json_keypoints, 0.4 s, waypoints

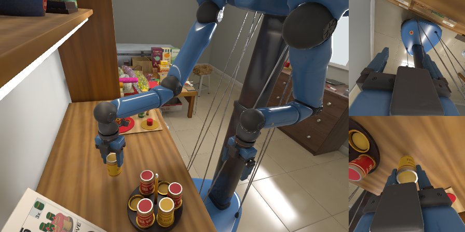R 586 -14 111, 0 0 -100, 76 -65 0, 49. L 166 216 131, 0 0 -100, 0 -100 0, 94. Base. Camera 629 516 645, -42 -74 -53, -89 45 8
{"right": {"points": [586.2, -13.1, 231.3, 559.5, 8.9, 111.3, 612.4, -36.0, 111.4]}, "left": {"points": [165.8, 216.0, 250.6, 166.0, 159.1, 130.6, 165.7, 273.1, 130.6]}, "base": [0.0, 0.0, 0.000]}

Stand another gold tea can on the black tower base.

{"right": {"points": [567.4, 85.0, 231.1, 544.3, 101.4, 111.1, 591.6, 68.8, 111.2]}, "left": {"points": [165.4, 216.0, 251.0, 165.6, 158.9, 131.0, 165.4, 272.9, 130.9]}, "base": [0.1, 0.1, 0.000]}
